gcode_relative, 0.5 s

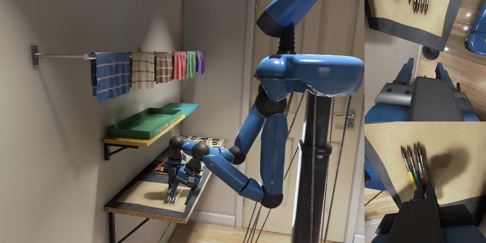R 510 15 807, 9 0 -100, 100 -2 9, 10. L 417 230 863, 37 0 -93, -93 0 -37, 59. Base. Camera 106 1441 1468, 24 -95 -22, -97 -25 2

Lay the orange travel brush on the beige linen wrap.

T1 G91 G1 X0.3 Y9.5 Z-17.6 A0.0 B0.0 C0.0 S7.2
